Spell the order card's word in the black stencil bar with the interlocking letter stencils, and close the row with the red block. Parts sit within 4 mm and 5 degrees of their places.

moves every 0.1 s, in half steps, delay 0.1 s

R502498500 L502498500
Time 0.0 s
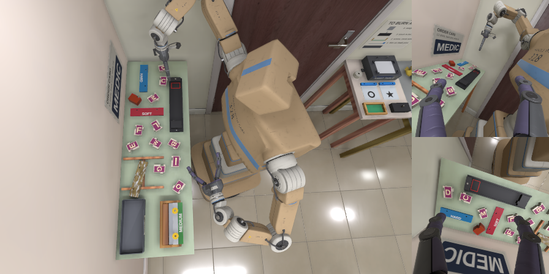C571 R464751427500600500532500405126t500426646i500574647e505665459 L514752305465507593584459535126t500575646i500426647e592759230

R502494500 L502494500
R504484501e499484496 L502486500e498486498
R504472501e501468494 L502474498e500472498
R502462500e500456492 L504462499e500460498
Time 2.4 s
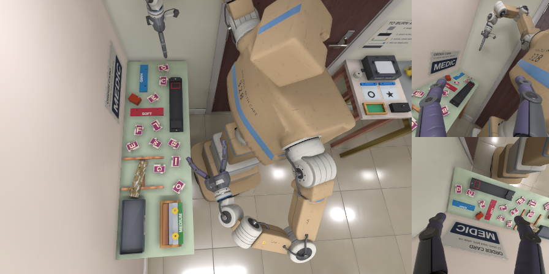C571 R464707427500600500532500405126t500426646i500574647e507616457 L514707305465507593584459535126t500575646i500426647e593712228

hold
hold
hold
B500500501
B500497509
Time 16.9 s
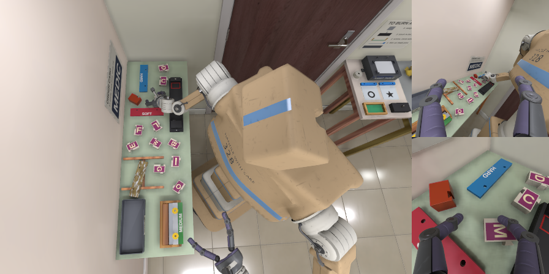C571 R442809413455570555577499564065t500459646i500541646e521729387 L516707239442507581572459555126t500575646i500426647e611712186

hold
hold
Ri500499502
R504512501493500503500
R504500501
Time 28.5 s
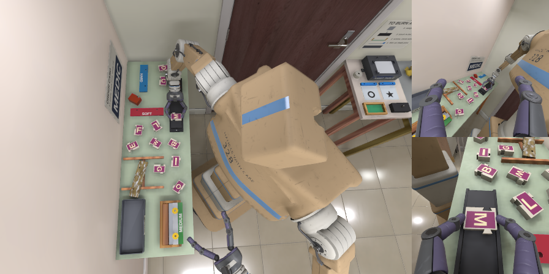C571 R477808384505571429400500494055t500464646i500536646e493703411 L515707240442507581572459556126t500575646i500426647e611712186

hold
Rt500510498i500485497
Rt500503500i500496500
Rt500499500i500501500
Rt500497500i500503500
Rt500495500i500505500
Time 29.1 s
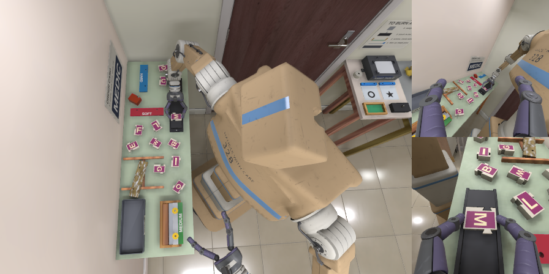C571 R477808384504571429400500494057t500463646i500537646e493703411 L515707240442507581572459555126t500575646i500426647e611712186

Rt500494500i500506500
Rt500496500i500507500
Ri500503500
hold
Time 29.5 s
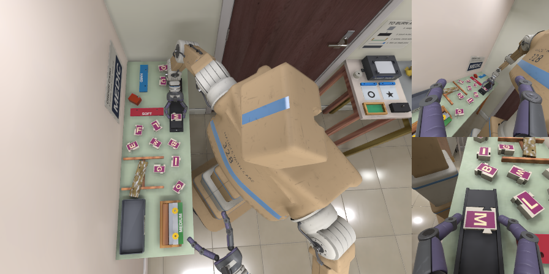C571 R477808385505571430400500494069t500457646i500543646e493703411 L515707240442507581572459555126t500575646i500426647e611712186

Ri500499500
R502494498
R502480500
R502466500500502500500
R495464493500512500500
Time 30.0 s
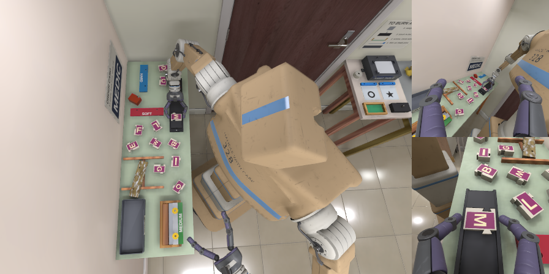C571 R477807384505571430400500494070t500457646i500543646e493702413 L515707240442507581572459555126t500575646i500426647e611712186

R488468483500522500500
R481474477500530502500
R477480474500536502500e529480517
R475486474500538500500e528488513
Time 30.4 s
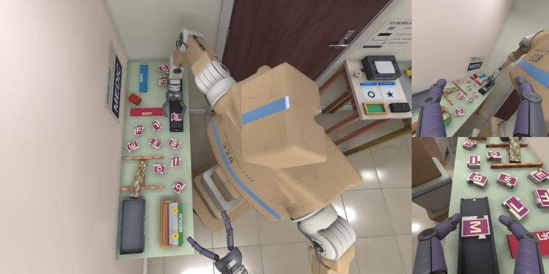C571 R474801381495571430400500508070t500457646i500543646e498694418 L515707240442507581572459555126t500575646i500426647e611712186

R475488474500538500500
R475490474502538500500
R476490472502538500500
R476492472500538500500
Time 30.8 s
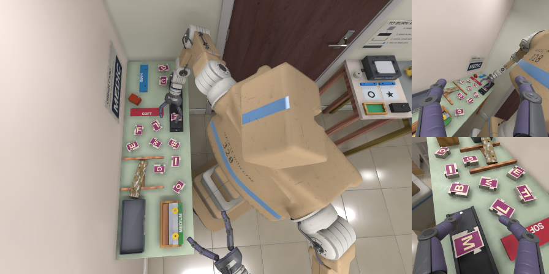C571 R467799376476572435407501536070t500457646i500543646e504692421 L515707240442507581572459555126t500575646i500426647e611712186

R475492474500538502500
R476492472502536502500
R476494472502536500500
R474496471500538500500
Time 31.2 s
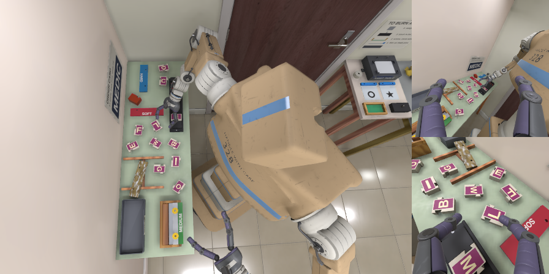C571 R461797370458572445420500560070t500457646i500543646e511695420 L515707240442507581572459555126t500575646i500426647e611712186

R474494471500538500500
R476494472500538500500
R474496471500538500500
R476496472500536498500e521542472
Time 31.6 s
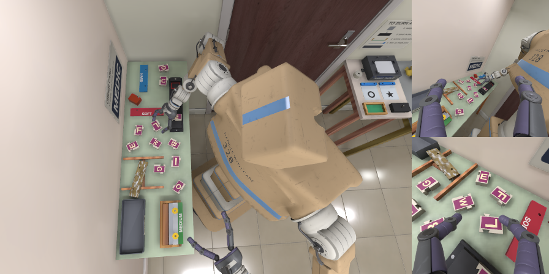C571 R455797364445573459441500580070t500457646i500543646e519701417 L515707240442507581572459555126t500575646i500426647e611712186

R474496469500538498500e518544465
R474496469502538500500
R473496473502536500500
R473496473500536500500
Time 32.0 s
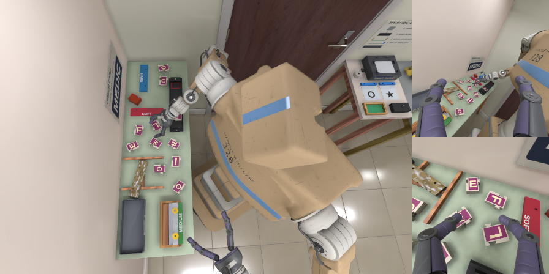C571 R449797359437573474462500593070t500457646i500543646e523711409 L515707240442507581572459556126t500575646i500426647e611712186

R472496471500538500500
R472498471500540498500
R472498471500538498500
R472498471500538500500e487550415
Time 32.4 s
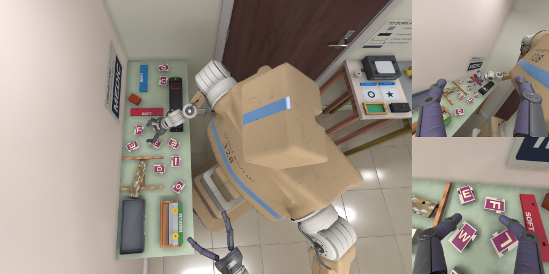C571 R442796353433574495493500600070t500457646i500543646e526724395 L515707240442507581572459555126t500575646i500426647e611712186

R471498473500538500500
R471498473500538498500
R471498473500538498500
R471498473502538500500
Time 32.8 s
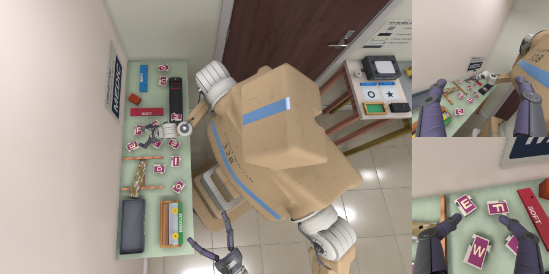C571 R435796347435575514521501598070t500457646i500543646e522733375 L515707240442507581572459555126t500575646i500426647e611712186

R471498473502538500500
R471498475500538498500
R471498475500538498500
R474500478500534500500
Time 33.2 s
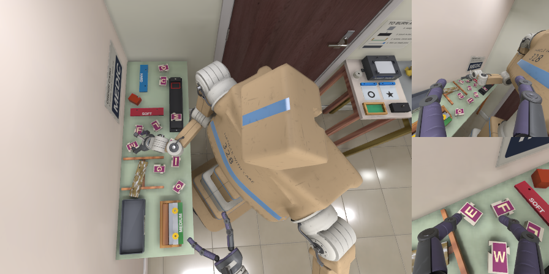C571 R429797341442575531547500588070t500457646i500543646e512736354 L515707239442507581572459555126t500575646i500426647e611712186

R479500483500528500500
R484498488500520500500
R489498493500514500500
R493498496500510500500
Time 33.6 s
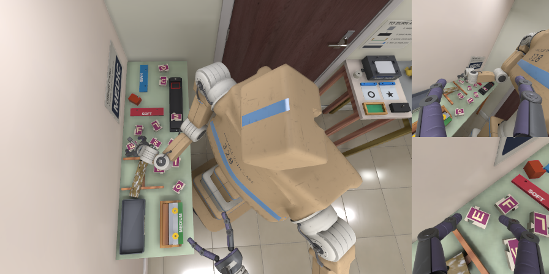C571 R424797337450575543565500576070t500457646i500543646e502733338 L515707239442507581572459555126t500575646i500426647e611712186

hold
hold
hold
hold
hold
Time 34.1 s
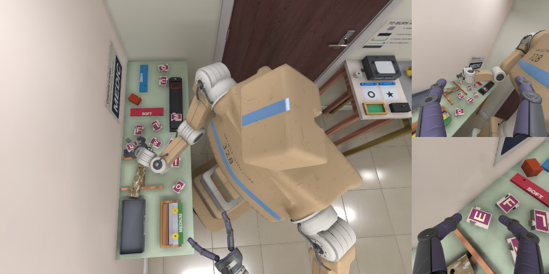C571 R423797336452575545568500573070t500457646i500543646e500732335 L515707239442507581572459555126t500575646i500426647e612712186

R499500504
R499500506
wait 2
R500500502
R497506505498500500500
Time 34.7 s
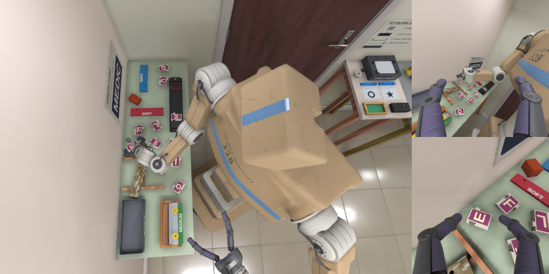C571 R423797336452575545568500573070t500457646i500543646e500732335 L515707239442507581572459555126t500575646i500426647e611712186

R494516509
R491524510498502500500
R491530510
R494532507
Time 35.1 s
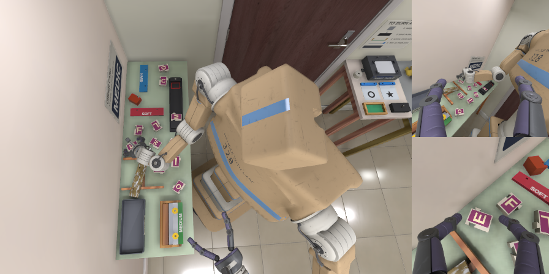C571 R422801338452576545568500573070t500457646i500543646e498732335 L515707239442507581572459555126t500575646i500426647e611712186

R497534503
R500530502
R500524502
R502516502
